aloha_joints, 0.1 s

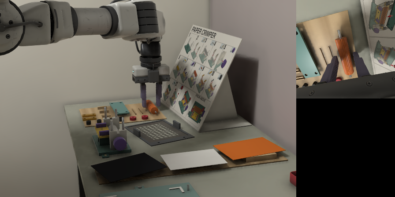R joints -29 87 -104 56 -84 76 -12, 604 549 752, -2 0 -100, 99 11 -2, 36. Torso joints 604. Base. Camera 429 -958 1191, 10 96 -27, 99 -12 -3
[-0.503, 1.517, -1.820, 0.974, -1.458, 1.333, -0.217, 0.32, 0.604, 0.000, 0.000, 0.000]

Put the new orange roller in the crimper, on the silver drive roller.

[-0.505, 1.507, -1.825, 0.970, -1.464, 1.322, -0.219, 0.32, 0.604, 0.000, 0.000, 0.000]
